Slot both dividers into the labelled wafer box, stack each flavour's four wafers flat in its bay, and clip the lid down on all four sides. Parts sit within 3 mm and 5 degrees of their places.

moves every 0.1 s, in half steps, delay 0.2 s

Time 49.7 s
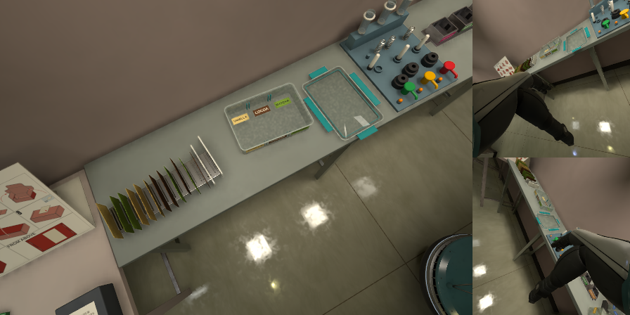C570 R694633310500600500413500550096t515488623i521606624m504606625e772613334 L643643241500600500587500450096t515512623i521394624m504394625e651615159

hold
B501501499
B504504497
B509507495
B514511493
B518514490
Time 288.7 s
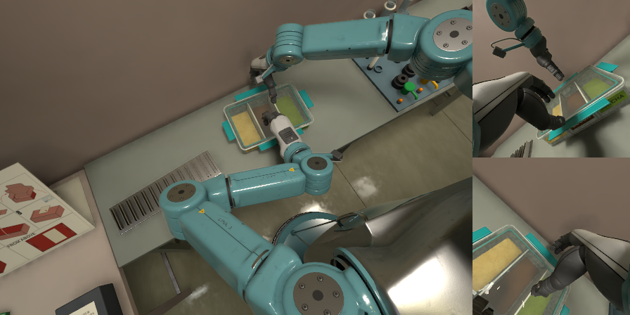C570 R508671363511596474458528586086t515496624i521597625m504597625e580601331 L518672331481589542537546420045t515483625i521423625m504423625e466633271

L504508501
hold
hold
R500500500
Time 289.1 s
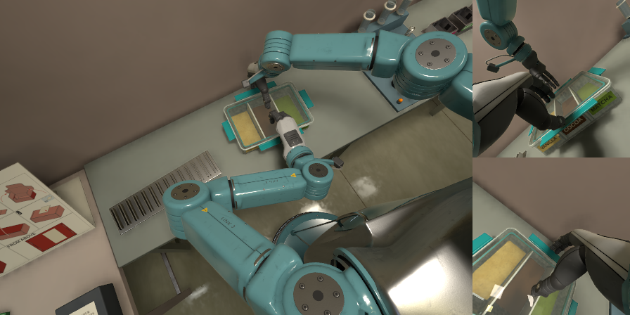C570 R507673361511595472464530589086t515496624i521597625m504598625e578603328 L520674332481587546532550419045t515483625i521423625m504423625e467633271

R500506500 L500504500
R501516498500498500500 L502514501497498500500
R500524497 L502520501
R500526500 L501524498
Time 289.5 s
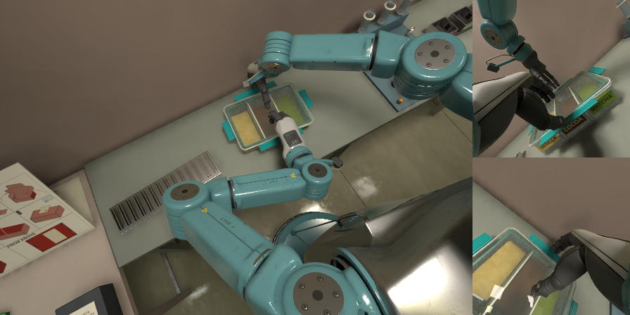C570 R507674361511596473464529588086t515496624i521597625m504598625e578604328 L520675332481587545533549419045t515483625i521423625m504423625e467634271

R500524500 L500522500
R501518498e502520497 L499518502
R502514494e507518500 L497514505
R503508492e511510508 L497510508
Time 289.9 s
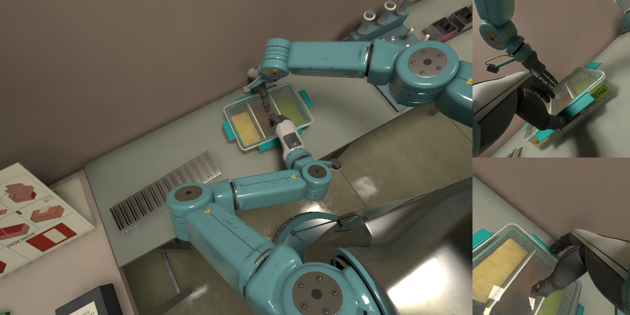C570 R507679361511596473463530588086t515496624i521597625m504597625e577608326 L520679332481587545533549419045t515483625i521423625m504423625e468636270

R505504489e514504512 L496504509
R505502489e515502513 L495500511
R505500486e514502512 L494500513
R505500486500500500500m500498500e514504512 L494500515
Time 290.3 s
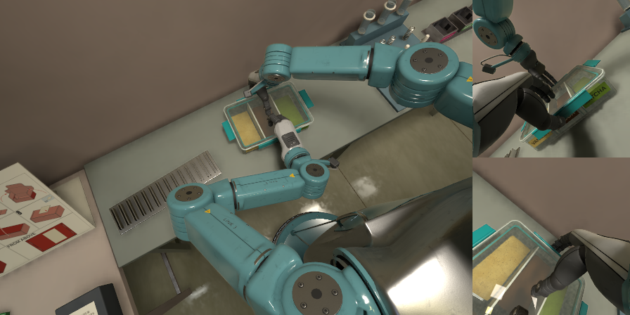C570 R508680359511596473463529588088t515496624i521599625m504599625e580609328 L519680334481587545533549419046t515484625i521423625m504423625e468636270

R504500488e511504508 L494500513
R502502490i500495501m500494501 Lt501495499
Ri500493501 L495502507t502492499
Ri500491502m500491501 Lt502491499
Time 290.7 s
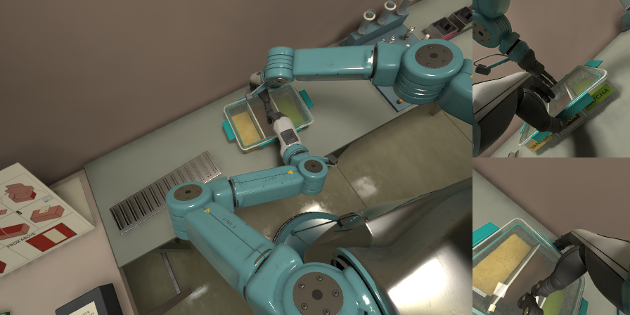C570 R509680358511596474464528589091t515497624i521603624m504603625e582610330 L519680335482588544533548419051t514489625i521423625m504423625e468635270

Ri500490502m500490501 Lt502490499
R499502494t500506500i500495502m500498501 L498500503t501497500i501504500m500504500
R497502498t500511500i500496501m500499500 L498500499t501498500
R494500505t500512500 L500500493t500497500i500499500m500499500
R490498518t500512500i500497501m500499500 L505498482t501490500i500501500m500499500
R495488518t500513500e490504486 L504486481501500498500
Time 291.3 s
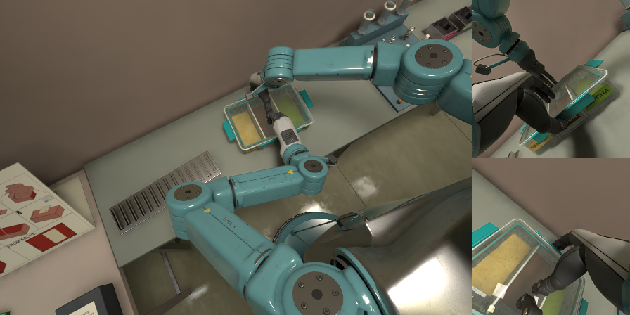C570 R509680358511596473464529589083t515504624i521601625m504602625e581610329 L519680335481588544533548419048t515490624i521426625m504427625e468635270

R506470509500500503500t500504500i500498500m500499500e522494521 L494470491499500494500t500491500i500504500m500503500
R523458506503502507500t500507499i500492500m500495500e556482552 L477458501494500491500t500493499i500505499m500504499
R541454504504504512500t500502500i500499500m500497500 L459454506489500485500t499498500i500501500m500502500
R559468503505508518500t500503500i500496500m500493500 L438466508486500475500t500492499i500505500m500503500e439440457
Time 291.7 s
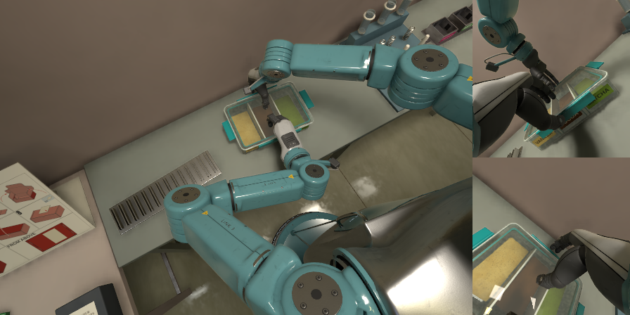C570 R509676361510596474463528589069t515515624i521597626m504601625e584609333 L518676332484588544534547419038t516479624i521428625m504426625e465633268

R578492504507510525500i500492500m500489500 L418490509483500469500t500501501i500498501m500500501e431432435
R594510502507510529500t500501500i500489500m500488500 L404508511479500463500t500502501
R602516501504510532500t500501500i500489500m500488500 L394512511474500460500
R603518499506510533500i500489500m500488500 L394512511475500458500
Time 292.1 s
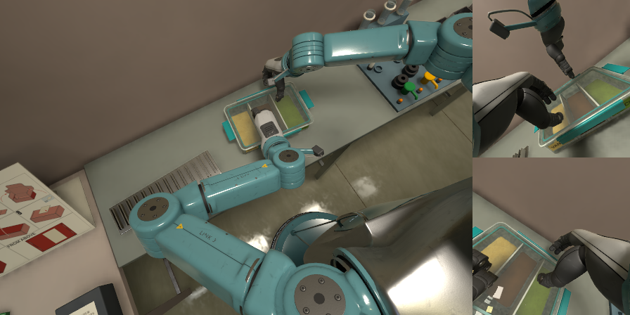C570 R522671363493597479465518592057t515518624i521589626m504591625e611609346 L504671334501594533542530414031t515475624i521430625m504429625e451619255

R595516501505508531500t500501500i500489500m500488500e632526500 L403512510479500461500
R576516500506506523500t500502500i500495500m500494500e602520491 L421514508483500466500
R544520499502504514500t500502500i500495500m500495500 L452518506491498479500
R518522498t500506499i500494499m500498500 L479520502
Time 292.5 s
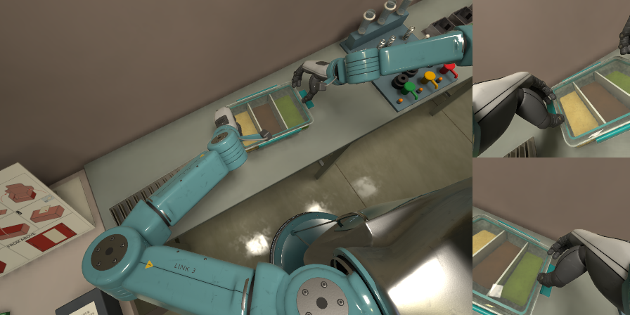C570 R542674363469594485469505595042t515519624i521576626m504576625e639615347 L484674335528594517546502411035t515478624i521428625m504428625e445609244

R506512499t500499500i500498500m500499500 L493512500498500499500
Rt500503500i500496500m500499500 L500504500
Rt500499500i500501500m500499500
hold
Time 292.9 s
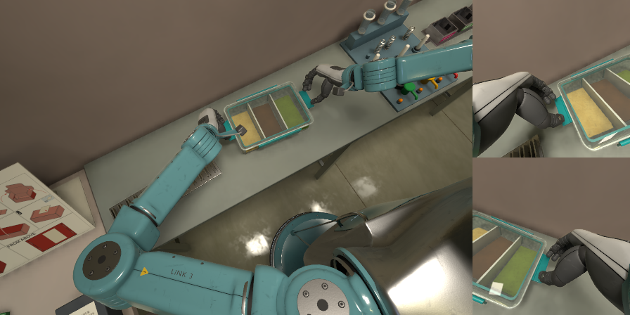C570 R546677363465593486470504595036t515522624i521571625m504574625e642617346 L479677336534593514547496412035t515478624i521428625m504428625e445609243

Rt500499500
hold
R499508502500502500500 L502508501
R498518503 L502520501501500498500
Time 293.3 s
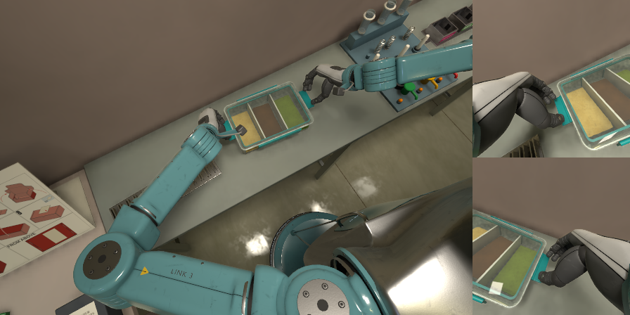C570 R546677363466593486470504595036t515522624i521572625m504573625e642617346 L480677336534593514547496412035t515478624i521428625m504428625e445609244

R498524503 L500526503
R499524502 L500524503
R500522500 L502520501
R497518498 L503518500
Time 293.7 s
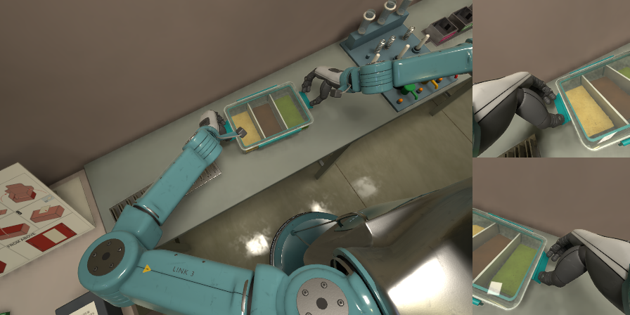C570 R546681364466593486471504596036t515522624i521572625m504573625e641619345 L480682336535593514547496412036t515478625i521428625m504428625e446612244

R492512497 L506510502
R491506496 L509506504
R491502496 L511502505
R488500496 L514502505
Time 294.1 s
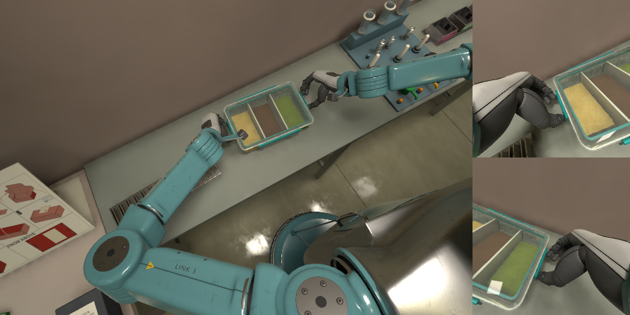C570 R544684363466593486471504596036t515522624i521572625m504573625e640621345 L481684336535593515547496412036t515478625i521428625m504428625e447613245

R485500494 L514500505
R482500490 L517500507
R482500490 L517502507
Rt503499501i502501501 L518502505i502499500
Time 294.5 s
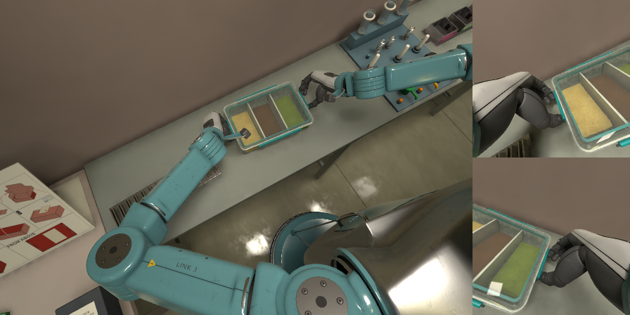C570 R543684363466593487472503596036t513522624i519572625m504573625e638621345 L482684337534593515548496412035t513478624i520428625m504428625e447614246

Rt504499501 Lt503501500
Lt504501500
Rt505499500
R490502490t506499500i503502500 L514502505t505501500i503499501
R493502493 L509500501
R502500497t506498500i504502500e506494502 L500500497t505501500
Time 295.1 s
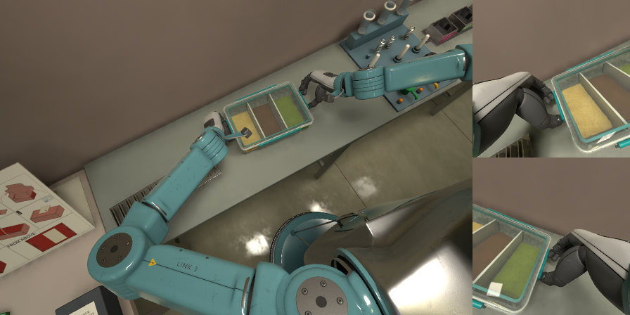C570 R543684363466593487472503596035t513522624i519572625m504573625e638621345 L482684337533593515548497412036t513478624i519428625m504428625e447614246

R512498501t506498501e515490503 L492498494500504497500t505501501i503499501
R510496502t505498501i503501501 L489496495e495486497
Ri500500501
Rt498501500i498499500 Lt498500500i499501499
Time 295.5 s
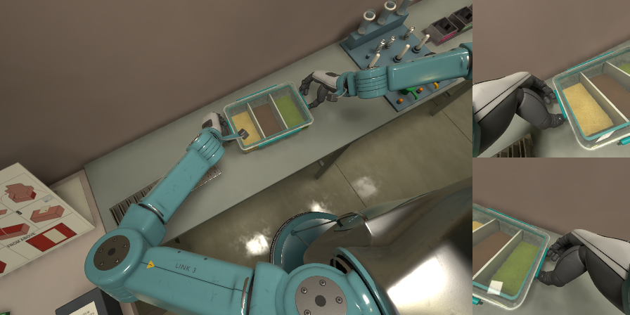C570 R545684363466593486471504596038t519520625i523574625m504573625e640620345 L480684336535593514547496412037t518479625i523427626m504428625e446613245

R502500501t496501499 Lt497499500i498501499
Rt496500499i499500499m500501500 Lt497500500i498500500m500499500
R505492503t498493500i500507500m500507500 L497492498t498506500i499494500m500493500
R511480505t499488500i500512500m500512500 L489482495t499512500i500488500m500488500
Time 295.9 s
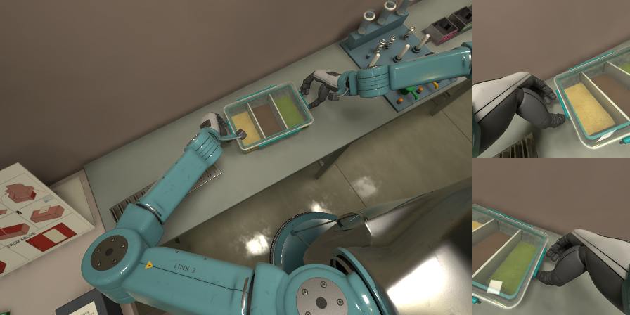C570 R545684363466593486471504596037t516521624i521573625m504573625e641620345 L480684336535593514546496412036t516479625i521428625m504428625e446612245

R524458504t500484500i500516500m500516500 L482460485t500516500i500484500m500484500
R536440501t500486500i500513500m500513500 L477440469t500514500i500486500m500486500
R547432482t500491500 L488430450
R552432458e557460496 L505430433
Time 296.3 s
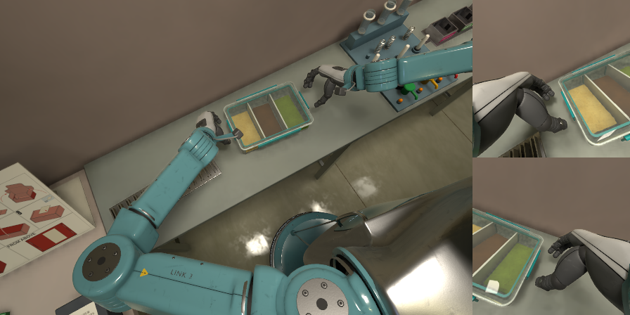C570 R550676364465593486471504596068t515506624i522589626m504589625e646616346 L477676333535593514547496412067t515494625i521412626m504412626e444607240

R549438444e552464492 L516438428
R545446443e546472491 L520446433
R533460457e533480491 L517460448
R521476473 L511476466
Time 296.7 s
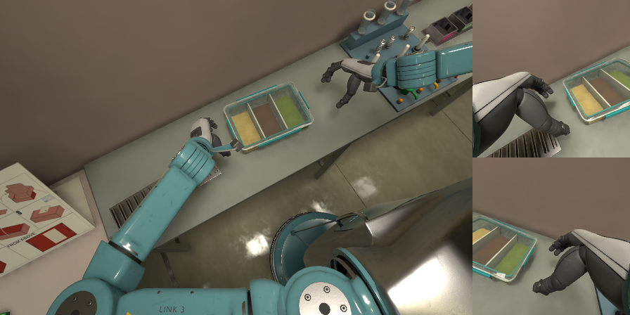C570 R561662354465593486471503596075t515501624i522592626m504592625e657609344 L479662318535593515547496412075t515498625i521408626m504408626e443600225

R510490485 L506488485
R503496495
hold
hold
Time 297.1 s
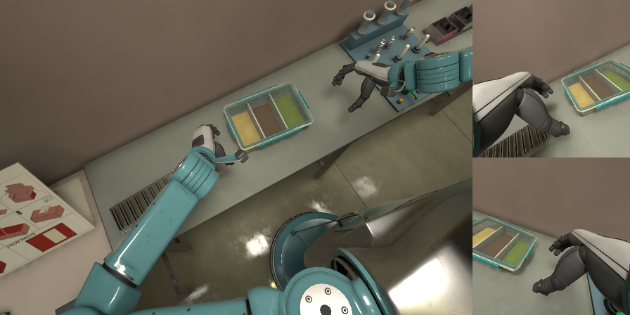C570 R564659350465593486471504596075t515501624i522592626m504592625e660607343 L481659314535593514547496412075t515498625i521408626m504408626e444598220

hold
hold
hold
hold
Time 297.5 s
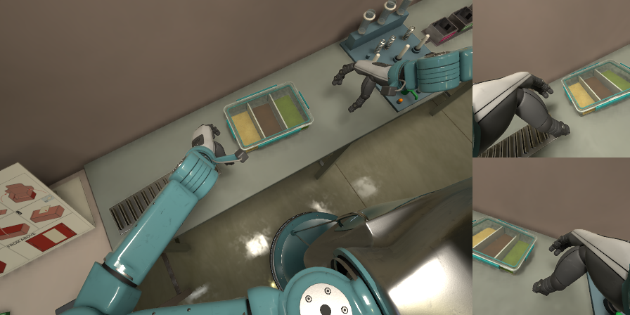C570 R564659350466593486471504596075t515501624i522592626m504592625e660607343 L481659314535593514546496412075t515498625i521408626m504408626e444598220

hold
hold
hold
hold
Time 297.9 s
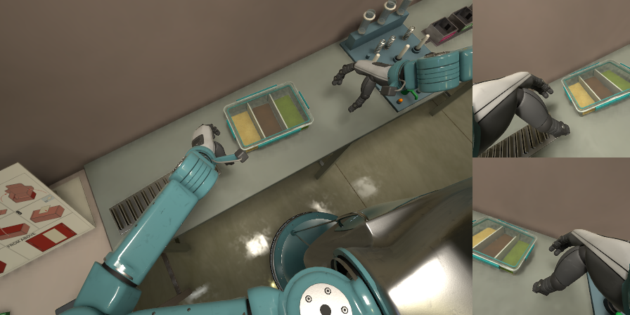C570 R564659350466593486471504596075t515501624i522592626m504592625e660607343 L481659314535593514546496412075t515498625i521408626m504408626e444598220

done
